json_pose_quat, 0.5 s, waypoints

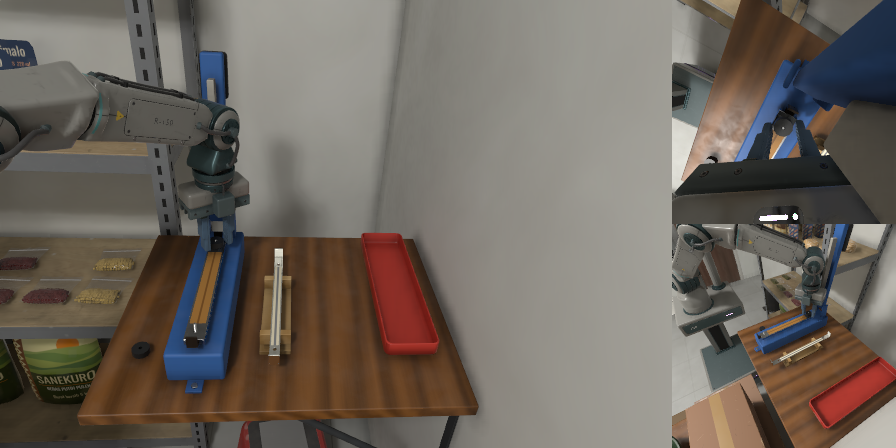R 519 415 90, -3 4 -100, 85 53 -1, 33. Base. Camera 636 -307 575, 12 84 -53, 99 -10 7
{"arm": {"position": [0.519, 0.415, 0.090], "rotation": [0.024, -0.483, -0.875, -0.010], "gripper": 0.033}, "base": [0.000, 0.000, 0.000]}

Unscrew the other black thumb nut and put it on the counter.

{"arm": {"position": [0.515, 0.414, 0.089], "rotation": [0.014, -0.865, -0.502, -0.021], "gripper": 0.032}}
